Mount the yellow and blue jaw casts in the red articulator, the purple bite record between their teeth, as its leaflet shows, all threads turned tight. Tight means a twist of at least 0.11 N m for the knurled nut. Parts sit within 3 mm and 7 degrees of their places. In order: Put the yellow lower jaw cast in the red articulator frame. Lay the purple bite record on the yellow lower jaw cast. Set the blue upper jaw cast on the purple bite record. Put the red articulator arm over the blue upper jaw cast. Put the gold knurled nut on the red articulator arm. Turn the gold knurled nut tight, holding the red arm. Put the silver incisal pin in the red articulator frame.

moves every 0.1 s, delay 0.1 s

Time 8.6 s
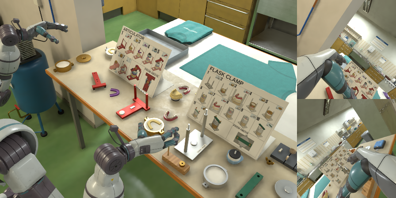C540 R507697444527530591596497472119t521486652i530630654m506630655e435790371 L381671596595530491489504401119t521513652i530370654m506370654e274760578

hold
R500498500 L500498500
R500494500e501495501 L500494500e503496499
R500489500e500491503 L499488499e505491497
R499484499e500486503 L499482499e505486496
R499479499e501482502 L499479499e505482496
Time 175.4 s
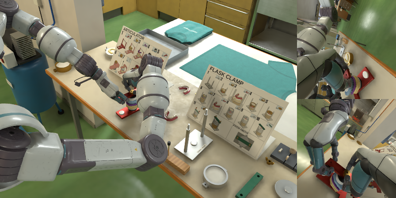C540 R478729542499600501432498574007t521536633i527575635m509554582e496701418 L463728530546581536438500579027t521467653i529421655m507420654e331629569

R500501500501521500500t505513495m500501498
R500500500501521500500
R500501500501520500500t507513495m500502498
R500501499501519500500
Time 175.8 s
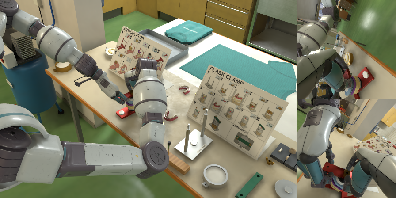C540 R478728542499600502456498590008t520536634i527574635m509555580e497704412 L463728530546581536438500579027t521467653i529420655m507420654e331629569

R498501499500516500500
R498501499500511500500
hold
Rt509513494i502490495
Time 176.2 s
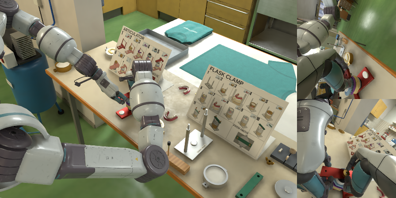C540 R479728542500600502474498597008t519536634i527573635m509556578e497706409 L463728530546581536438500579027t521467653i529421655m507420654e330629569

hold
Rt508512495i502491496 Lt502484496i500510497m500504499
Rt504506498i501496498 Lt501493499i500504499m500502500
Rt499500500i499500500 Lt500501500i500499500m500499500
Rt500499500
Ri500501500 Li500499500m500499500
Rt502498500 Lt500500499i500499500m500499500
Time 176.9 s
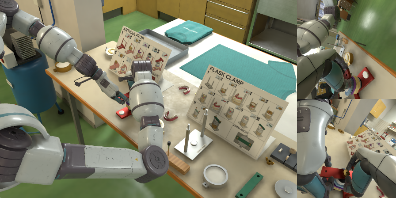C540 R478728542500600502474498597009t517536634i527575635m509556578e497706409 L463728530546581536438500578030t521469653i529419655m506419654e331629569

Rt502497500i500502500 Lt500501500i500498500m500498500
Rt502493501i499507500m500499502 Lt500505500i500494500m500494500
Rt504491500i498512499m500499507 Lt500507500i500491500m500492500
Rt505494500i499509500 Lt500505500
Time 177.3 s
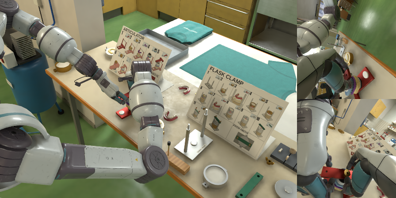C540 R478729542500600502474498597017t519530634i526580635m509555580e497707409 L463728530546581536438500578037t521472653i529415655m506415654e331629569

Rt504500499i500504500m500500507 Lt500501500
Rt502504500i500500501m500500507 Lm499499500
Rm500500507
hold
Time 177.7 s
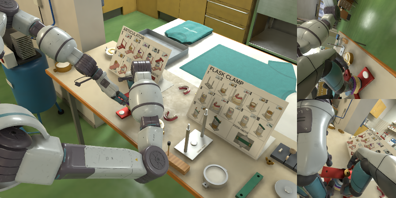C540 R478729542500600502474498597021t524529634i526586635m509555590e497707409 L463728530546581536438500578045t521475653i529409655m506410654e331629569

Rm500500502 Lt500499500
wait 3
R500497500 L498497499
R501493500 L496493497
R501487498 L491486494
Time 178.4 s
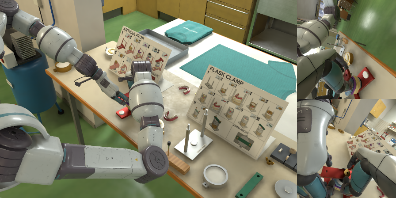C540 R478728542500600502474498597019t524530634i525586635m509555593e497707409 L463728530546581536438500578044t521474653i529409655m505410654e330629569

R503483493500500499500t500501500i500498500e508490496 L486482491499500500500
R506480484500499498500t500500499i500499499 L477479488497498501500
R510480475501498496500t501504498i501496498m500500499 L469481486494496502500
R513484464501498495500t500501500i500498500m500500501 L461483487490494502500e453504496
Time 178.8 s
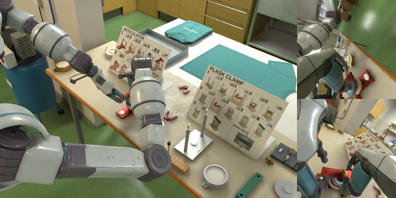C540 R480722539501600502474498596018t524531634i525585635m509555593e500703407 L457721526545582535437501578044t521474653i529409655m505410654e324626568

R517488457501498494500i500499500m500500501 L455486491487493502500e439517494
R520492453501497494500t500505499i500495499m500500498 L451488498486492503500e430526490
R522494452501497493500t500501500i500500501m500500499 L452488506486492502500e432522484
R525495451502497493500t500502499i500498500 L457487518486492502500e434521480
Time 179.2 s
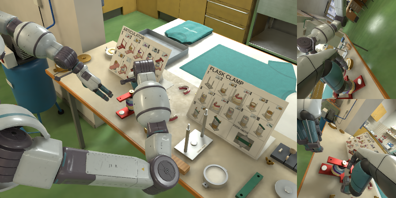C540 R486717523510599505470498596015t524533633i526582634m509555593e505701391 L440715522540588526430511571044t521474653i529409655m505410654e301631566

R526498450502497494500t500498501i500502501m500500502 L464488528486492501500
R527499450501497494500m500500501 L475491539486492501500
R528500450501497493500 L485492547485492500500
R529501451502497493500 L496494555485491500500
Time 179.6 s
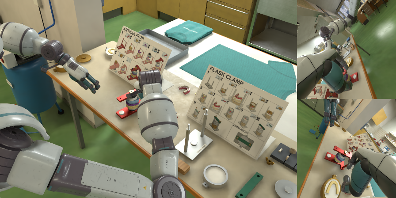C540 R497715502519598509466498594014t524534633i526582635m509554593e508698369 L424710532537592513423523559044t521474653i529409655m505410654e277639558

R530502450502498493500 L505495557485491499500
R530501448502498493500 L513497557486491498500
R531502447502497493500 L518498555486491498500e517503509
R532503447502497493500 L520500549488492498500e523502511
